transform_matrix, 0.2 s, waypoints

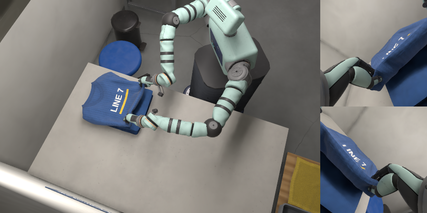R 562 58 134, 22 -14 -97, 80 -55 26, 2, tips 10 34 103, 18 47 105, 2 49 106. L 686 243 134, 22 -15 -97, -80 54 -26, 0, tips 21 -34 104, 17 -48 106, 3 -43 103. Base. Camera 649 785 1546, -9 -38 -92, -96 28 -2
right matrix: 0.566 0.795 0.216 0.562 0.824 -0.548 -0.144 0.058 0.004 0.260 -0.966 0.134; gripper: 0.002; thumb: 0.010 0.034 0.103; index: 0.018 0.047 0.105; middle: 0.002 0.049 0.106
left matrix: -0.562 -0.798 0.217 0.686 -0.827 0.543 -0.145 0.243 -0.002 -0.261 -0.965 0.134; gripper: 0.000; thumb: 0.021 -0.034 0.104; index: 0.017 -0.048 0.106; middle: 0.003 -0.043 0.103
base: 0.000 0.000 0.000

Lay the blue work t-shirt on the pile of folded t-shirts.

right matrix: 0.566 0.800 0.198 0.549 0.824 -0.549 -0.136 0.067 0.000 0.240 -0.971 0.117; gripper: 0.000; thumb: 0.017 0.063 0.087; index: 0.016 0.027 0.094; middle: 0.004 0.036 0.100
left matrix: -0.562 -0.803 0.196 0.673 -0.827 0.547 -0.132 0.253 -0.001 -0.237 -0.972 0.117; thumb: 0.018 -0.064 0.086; index: 0.016 -0.024 0.094; middle: 0.004 -0.037 0.100
